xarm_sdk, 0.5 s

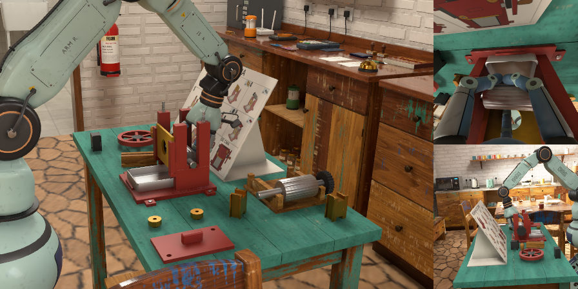R 408 157 67, -29 11 -95, -55 -83 8, 37, tips 0 -14 145, 6 -1 143, -50 32 147. Base. Camera -23 -994 540, 38 86 -34, 92 -39 2
arm.set_servo_cartesian([407.6, 157.2, 67.5, 175.2, 17.6, -35.1])
arm.set_gripper_position(224)
arm.move_thumb(0.0, -14.5, 144.6)
arm.move_index(6.2, -1.0, 143.3)
arm.move_middle(-49.6, 32.4, 147.5)
base.move(0.0, 0.0, 0.0)

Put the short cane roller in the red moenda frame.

arm.set_servo_cartesian([406.8, 157.6, 66.9, 175.1, 17.7, -35.2])
arm.set_gripper_position(342)
arm.move_thumb(0.0, -22.7, 146.8)
arm.move_index(20.9, 12.5, 146.9)
arm.move_middle(-50.5, 33.5, 145.9)
base.move(0.0, 0.1, 0.0)
